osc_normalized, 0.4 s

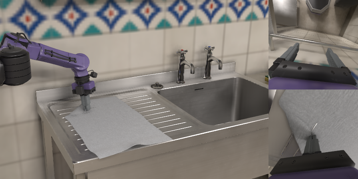R 455 -592 16, -9 -8 -99, -71 -70 12, 2. L 551 -5 351, 0 0 -100, 0 100 0, 94. Camera -1068 -110 683, 85 -40 -34, -43 -90 0

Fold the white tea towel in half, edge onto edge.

[0.005, 0.009, 0.010, 0.000, 0.000, 0.000, 0.91, 0.000, 0.000, 0.000, 0.000, 0.000, 0.000, -1.00]
